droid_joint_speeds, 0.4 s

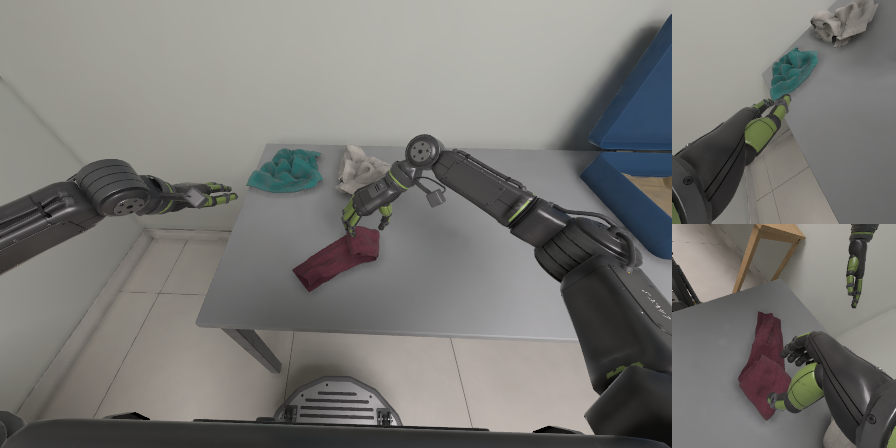R joints 68 30 -68 80 101 -77 -61, 488 -66 852, 0 1 -100, -24 97 1, 59, tips 15 10 124, 21 84 125, 4 84 125, -13 85 122, -28 87 109. L joints 61 74 -63 122 57 -66 45, 459 302 899, 0 0 -100, -100 9 0, 33, tips 64 -98 77, 26 -141 100, 4 -150 105, -17 -140 102, -38 -117 92. Torso joints 367. Base. Head 1 50. Camera 100 3 1331, 64 2 -77, 3 -100 0

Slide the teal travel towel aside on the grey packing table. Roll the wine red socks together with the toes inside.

[0.00, 0.05, 0.01, 0.04, 0.00, 0.00, 0.03, 0.37, 0.000, 0.000, 0.000, 0.000, 0.002, 0.000, 0.000, 0.000, 0.000, 0.000, 0.000, 0.000, 0.000, 0.000, 0.000, -0.02, 0.00, 0.00, 0.01, -0.02, 0.07, -0.03, 0.70, -0.005, -0.002, 0.000, -0.001, -0.002, -0.003, 0.000, -0.003, -0.003, -0.002, -0.002, -0.003, -0.001, -0.006, -0.009, 0.000, 0.000, 0.000, 0.000, 0.00, 0.00]
